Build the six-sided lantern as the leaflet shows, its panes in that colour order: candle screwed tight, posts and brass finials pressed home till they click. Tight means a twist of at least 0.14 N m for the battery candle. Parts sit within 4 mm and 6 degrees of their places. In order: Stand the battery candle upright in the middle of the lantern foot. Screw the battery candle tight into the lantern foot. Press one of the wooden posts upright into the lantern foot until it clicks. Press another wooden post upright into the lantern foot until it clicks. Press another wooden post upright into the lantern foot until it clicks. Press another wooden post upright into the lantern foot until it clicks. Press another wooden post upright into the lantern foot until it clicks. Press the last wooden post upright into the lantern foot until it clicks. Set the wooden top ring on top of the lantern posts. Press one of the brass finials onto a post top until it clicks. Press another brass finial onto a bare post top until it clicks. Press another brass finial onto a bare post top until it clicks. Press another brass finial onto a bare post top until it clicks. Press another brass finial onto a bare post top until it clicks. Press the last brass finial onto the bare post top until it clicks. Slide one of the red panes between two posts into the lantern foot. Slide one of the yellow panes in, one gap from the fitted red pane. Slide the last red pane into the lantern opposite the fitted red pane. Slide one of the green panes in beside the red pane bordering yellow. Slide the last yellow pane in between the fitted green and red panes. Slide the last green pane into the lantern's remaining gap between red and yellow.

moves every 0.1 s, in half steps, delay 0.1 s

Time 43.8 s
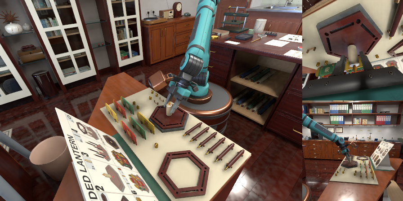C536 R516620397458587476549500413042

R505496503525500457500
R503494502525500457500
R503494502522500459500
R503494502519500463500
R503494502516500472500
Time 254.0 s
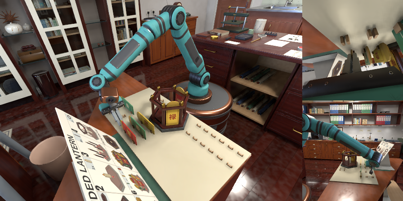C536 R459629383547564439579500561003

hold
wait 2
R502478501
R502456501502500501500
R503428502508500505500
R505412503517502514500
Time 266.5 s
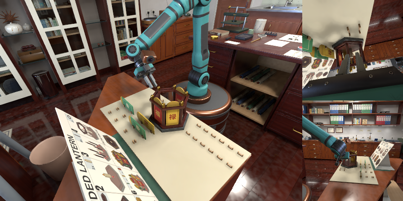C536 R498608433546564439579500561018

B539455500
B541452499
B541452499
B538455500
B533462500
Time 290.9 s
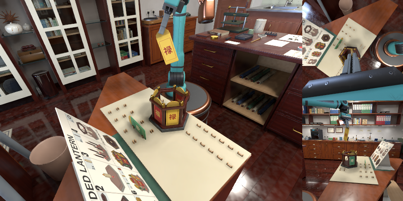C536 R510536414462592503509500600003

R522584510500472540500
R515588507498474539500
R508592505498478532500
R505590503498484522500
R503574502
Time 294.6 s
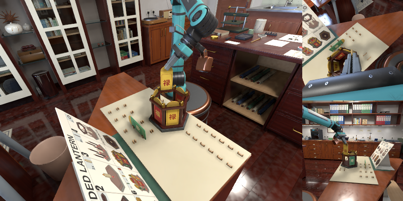C536 R514575415436576493489499599003

R500572504
R500572504
R501568503
R501558503
R501546503
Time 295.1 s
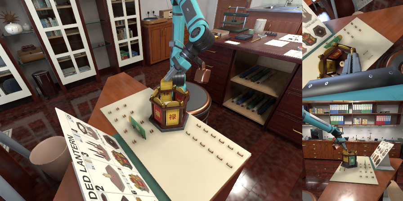C536 R514589415435576493489500599003

R501532503
R501524503
R501520503
R501516503
R501510503
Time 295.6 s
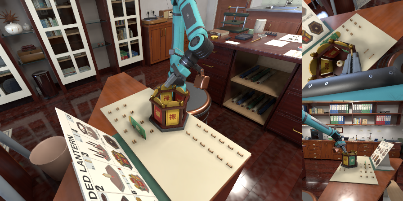C536 R514596415436576493489499599003

hold
R499500502
hold
hold
hold
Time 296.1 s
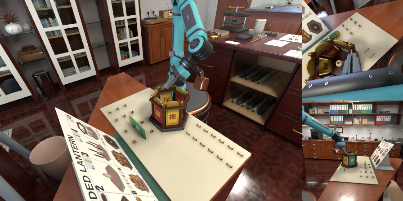C536 R514599415436576493489499599003

R501498503500500500515
hold
hold
hold
R501494503
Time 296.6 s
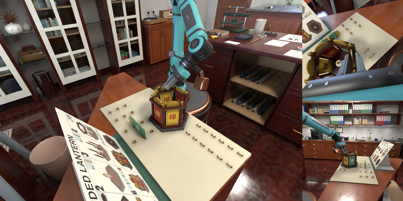C536 R514599415436576493489499599018

R507478504
R512460503
R511444502499502497500
R501440498500504493500
R482452491501510484500
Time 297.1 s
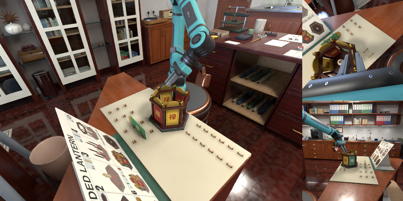C536 R515593415436577493489499599018

R464466486501518472500
R451484483502524463500
R447492482500526460500
R448496481498528458500
R450498482497528457500
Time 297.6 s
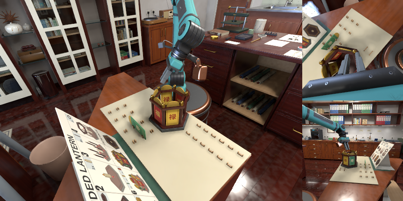C536 R508588412453588501502500600018

R451502480496528459500
R450502482494528458500
R449504479493528460500
R449504479491528459500
R450506477490528460500
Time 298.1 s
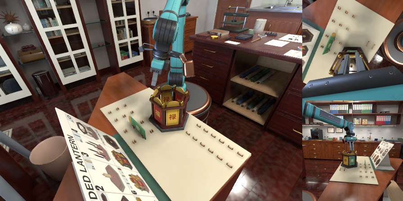C536 R498589408480598504521500598018

R450508477487528461500
R450510477486528460500
R450512477484528461500
R451514476482526462500
R451514476482526462500
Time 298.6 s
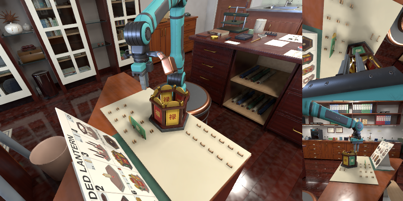C536 R489591403508600497539500592018

R452518474481528464500
R452518474479528463500
R454522475478528464500
R454526475475528465500
R457528475474528467500
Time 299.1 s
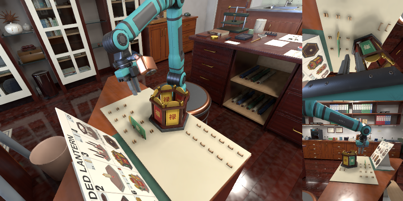C536 R479595398530593480555499583018

R459532476473528468500
R463536476473528468500
R465538477472528470500
R470542480469528470500
R475548484470526473500
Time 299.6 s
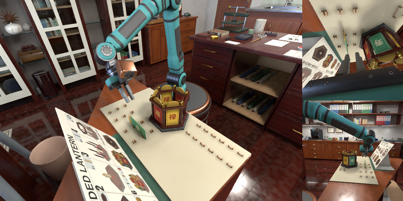C536 R472602393544579457570500571018

R480554487472524477500
R487558491478520483500
R492552495486512489500
R498544499
R500528500
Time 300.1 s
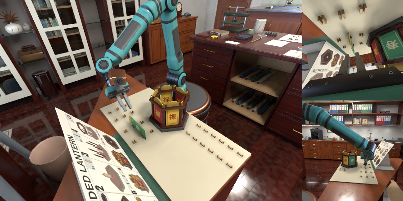C536 R468613390547565440579500561018

hold
hold
hold
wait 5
R503518499
R503538499
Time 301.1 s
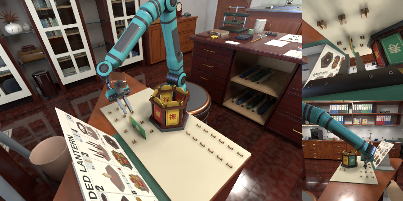C536 R468616390547564439579500561018

R503554499
R502558501
R501548503
R501536503
R501522503
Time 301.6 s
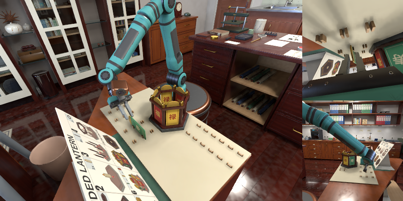C536 R468626390547564439579500561018

R502516501
hold
hold
hold
R501500503500500500482
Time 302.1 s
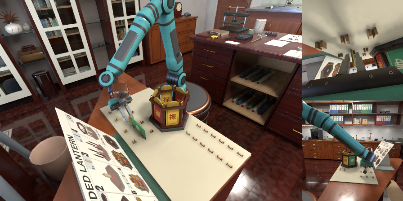C536 R468629390547564439579500561018

hold
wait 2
R500498500
hold
hold
R502476501
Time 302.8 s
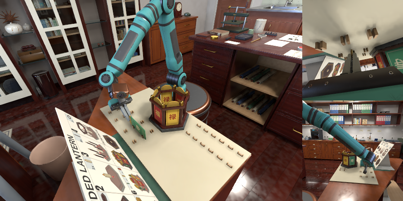C536 R468629390547564439579500561003

R502452501
R502418501
R503392502
R506370502
R511356502
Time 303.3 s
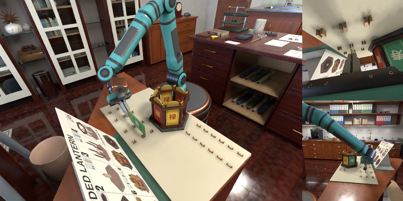C536 R468619390547564439579500561003

R518350502502494504500
R521356504507486507500
R525378506513476513500
R523402508518466516500
R522422510520462520500
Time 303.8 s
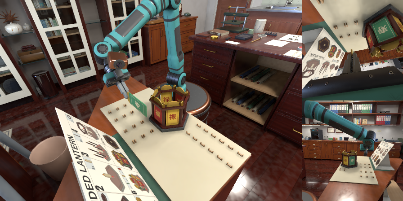C536 R471592390548568444576500565003

R520432510521458523500
R520436510520458525500
R521438511519458526500
R521438511517458525500
R524440511516458527500
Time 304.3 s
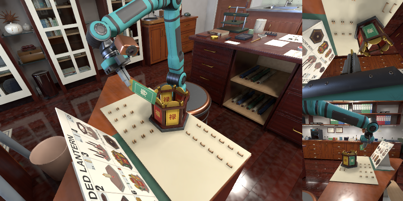C536 R475579392548582468555501583003

R525440509513458528500
R528440508512458529500
R528440508509456530500
R531442508509456530500
R532444506507458530500
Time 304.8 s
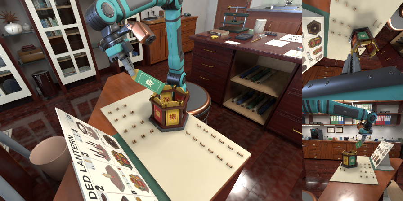C536 R480568393537592488529501596003

R534446506505458532500
R536448507503458533500
R539448506501458532500
R542452506499458531500
R544454502497458531500
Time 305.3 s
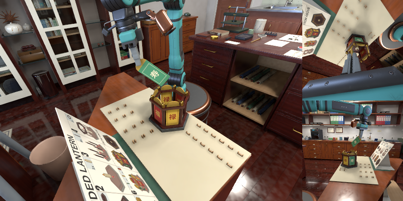C536 R487558394518598500500500600003

R547458502495458530500
R549460501494458532500
R552464500492458531500
R555468500490458530500
R556474498489458528500
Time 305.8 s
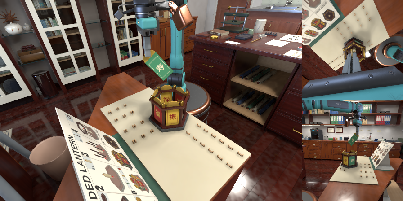C536 R496550394497600499472500596003

R558476499486458529500
R560482499484458528500
R562486497483458527500
R564490496479458525500
R563496495479458525500
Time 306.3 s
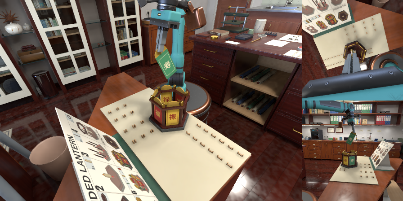C536 R507546393479597487446500584003

R564502496479458522500
R564506496477458521500
R564512494475456520500
R563516495474456519500
R561526494474456519500
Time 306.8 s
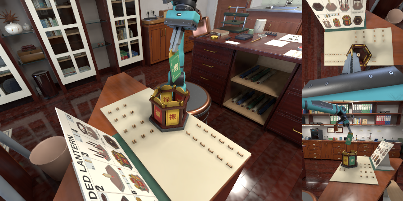C536 R520547392471589466424500565003

R560536496473458516500
R552552498476466511500
R542564498481474507500
R528562501488484504500
R513550501
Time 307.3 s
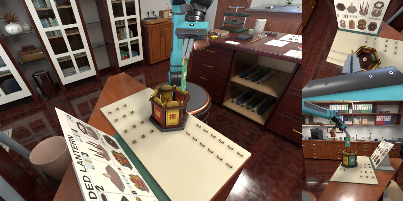C536 R530554390473579446411500545003

R506530502
R502514504500498500500
R501504503
hold
hold
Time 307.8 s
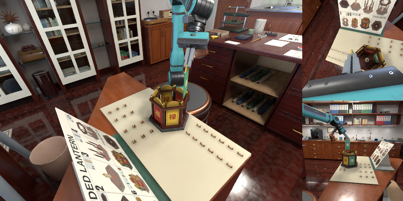C536 R532562390475577441408500540003

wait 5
R500498504
R500502504499500502500
R500514504
R501524503
R501530503
R501528503
